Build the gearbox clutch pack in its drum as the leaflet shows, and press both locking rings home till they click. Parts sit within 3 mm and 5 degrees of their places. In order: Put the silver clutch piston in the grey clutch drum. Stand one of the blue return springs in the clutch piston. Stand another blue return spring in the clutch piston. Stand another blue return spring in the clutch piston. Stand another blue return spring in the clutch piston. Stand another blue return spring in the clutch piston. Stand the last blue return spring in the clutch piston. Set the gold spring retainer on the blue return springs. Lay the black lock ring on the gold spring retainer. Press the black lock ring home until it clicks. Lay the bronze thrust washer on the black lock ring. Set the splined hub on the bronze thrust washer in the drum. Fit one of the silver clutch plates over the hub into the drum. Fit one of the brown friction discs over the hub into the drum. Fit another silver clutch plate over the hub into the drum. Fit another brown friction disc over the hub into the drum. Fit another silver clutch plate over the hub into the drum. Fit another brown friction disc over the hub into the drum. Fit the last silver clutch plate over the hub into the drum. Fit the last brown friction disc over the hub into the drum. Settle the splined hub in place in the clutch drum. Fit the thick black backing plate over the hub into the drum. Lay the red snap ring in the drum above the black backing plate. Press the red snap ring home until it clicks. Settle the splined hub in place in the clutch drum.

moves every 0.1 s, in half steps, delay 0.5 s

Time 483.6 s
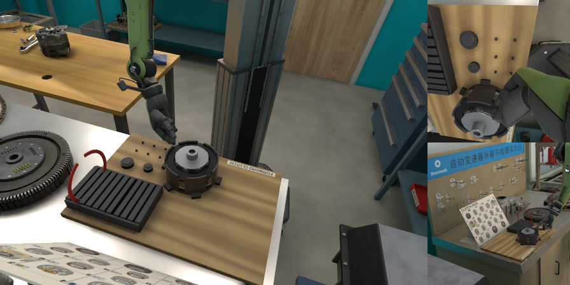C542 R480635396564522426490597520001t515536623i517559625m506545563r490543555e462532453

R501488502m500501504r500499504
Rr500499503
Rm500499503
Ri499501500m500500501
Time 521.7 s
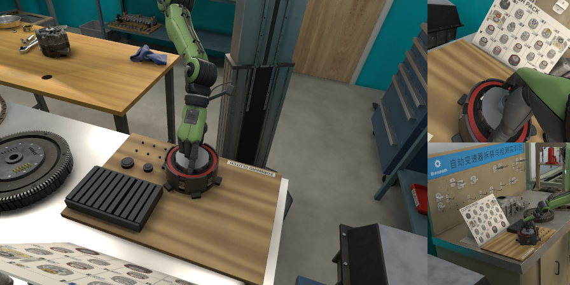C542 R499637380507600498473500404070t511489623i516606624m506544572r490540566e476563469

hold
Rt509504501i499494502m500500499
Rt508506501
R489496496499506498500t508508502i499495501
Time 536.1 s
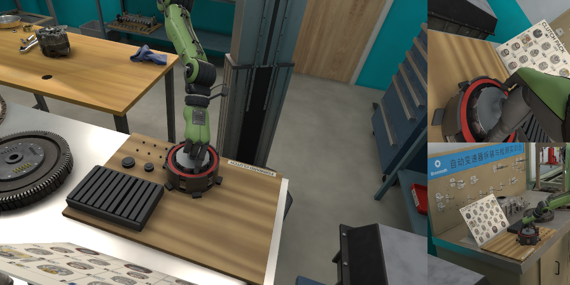C542 R497636379479598493519497402069t513487623i519597627m506545563r490543555e476563469

R501466502m500500506r500499506
R501484502i499502499m500500505
Rr500499504
hold
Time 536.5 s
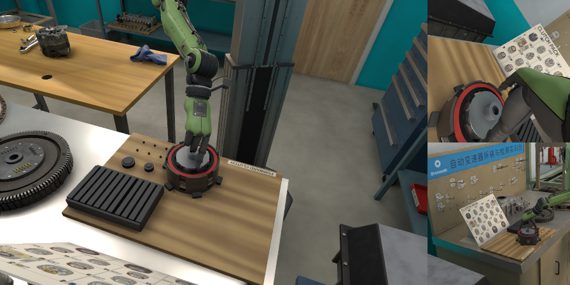C542 R497629378478597493519497402070t513488623i519600626m506545565r490542558e472560469

R502500499
hold
hold
R502500499
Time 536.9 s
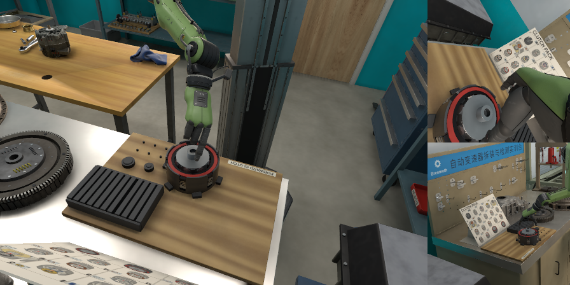C542 R497623379477597493519497402070t515489623i516604624m506543573r490540565e468556468

hold
hold
hold
hold
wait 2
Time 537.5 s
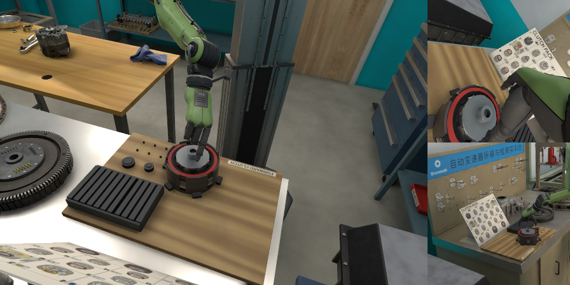C542 R497623378477597493519497402070t515489623i516604624m506543574r490540566e468556468

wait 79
R507476518502490506500t500499500i500501500
R513450536505480512500
R515438548506472516500
R516436552506468516500
R516440549506466516500
R515448542506466516500
R511458535506468513500
R508468528505470512500
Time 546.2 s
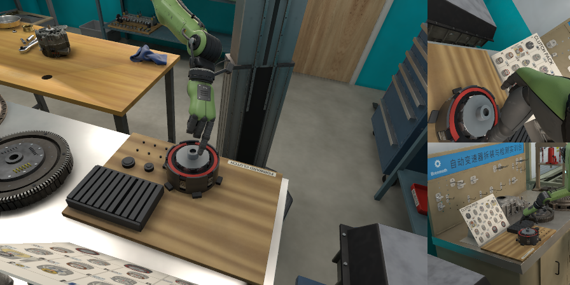C542 R498616383473596492528500404072t515488623i516605624m506543574r490540566e462549469

R503482516504482507500
hold
hold
hold
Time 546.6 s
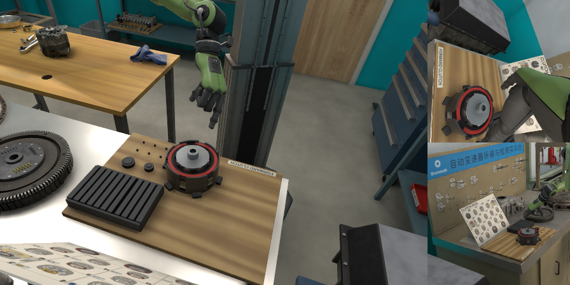C542 R501605391465593488548507413072t515488623i516605624m506543574r490540566e453538466

hold
hold
R501500502
hold
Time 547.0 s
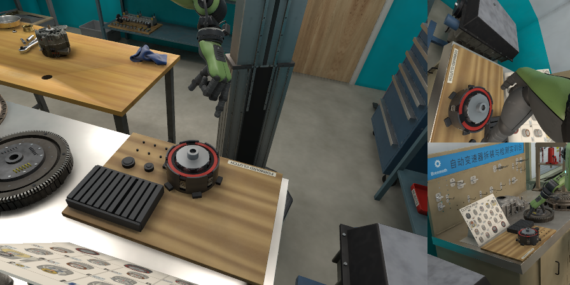C542 R502601395461591485559512420072t515488623i516605624m506543574r490540566e448530461

hold
R500500500
hold
hold
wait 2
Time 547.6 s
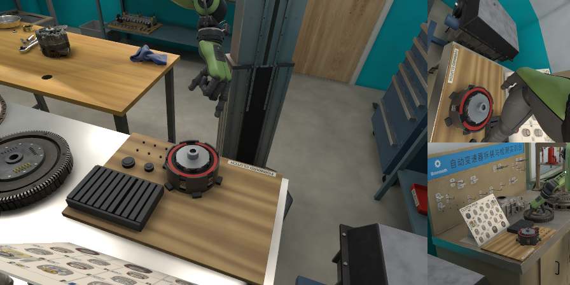C542 R502601395461591485559512420072t515488623i516605624m506543574r490540566e448530461

hold
hold
hold
hold
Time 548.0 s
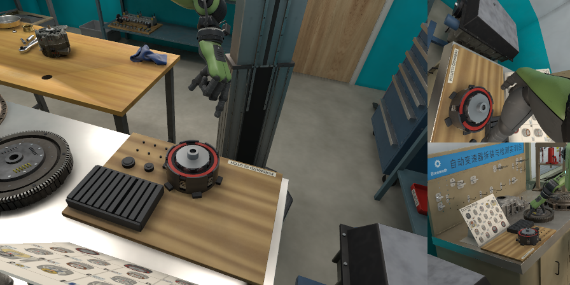C542 R502601395461591485559512420072t515488623i516605624m506543574r490540566e448530461

hold
hold
hold
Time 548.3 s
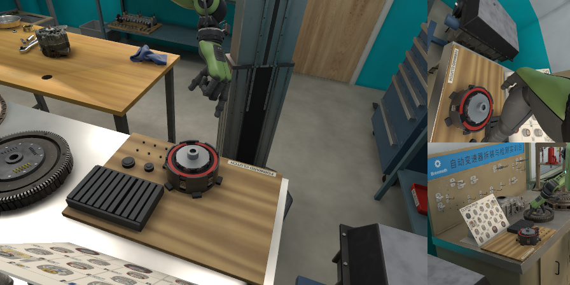C542 R502601395461591485559512420072t515488623i516605624m506543574r490540566e448530461

hold
hold
hold
hold
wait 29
done
